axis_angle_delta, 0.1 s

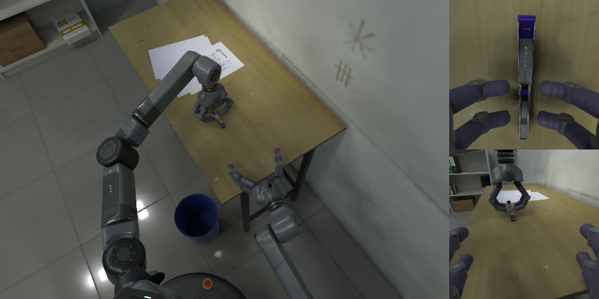R 576 300 89, 29 93 -23, 95 -30 0, 151, tips 22 -87 176, 22 88 176, -22 88 176, -22 -88 176. L 614 619 21, 0 3 -100, 100 -8 0, 36, tips 22 27 156, 22 -28 156, -22 -27 156, -22 28 156. Camera 258 -80 1083, 23 43 -87, 80 -59 -8

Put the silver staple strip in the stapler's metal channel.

right position: 0.0 0.0 0.0; index: 0.0 0.0 0.0; middle: 0.0 0.1 -0.1; ring: 0.0 0.0 0.0
left position: -0.1 0.0 0.6; gripper: 3.6; thumb: 0.0 0.1 0.1; index: 0.0 0.0 0.0; middle: 0.0 -0.1 0.1; ring: 0.0 0.0 0.1
